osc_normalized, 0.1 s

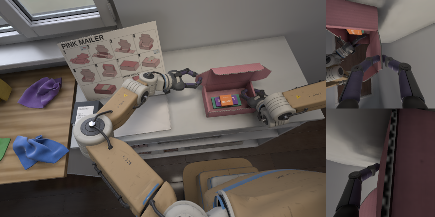R 488 -99 783, 80 -4 -60, -2 99 -10, 3, tips 0 -8 145, 0 12 144. L 515 148 911, 27 -87 -42, 96 29 1, 0, tips 0 6 145, 0 -7 146. Base. Camera 108 282 1559, 40 4 -91, -9 -99 -8

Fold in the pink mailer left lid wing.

[0.000, 0.000, 0.000, 0.000, 0.000, 0.000, 1.00, 0.000, 0.000, 0.000, 0.000, 0.000, 0.000, -0.018, -0.003, 0.000, 0.001, 0.000, 0.101, 1.00, 0.000, 0.000, 0.000, 0.000, 0.000, 0.000, 0.000, 0.000, 0.000]
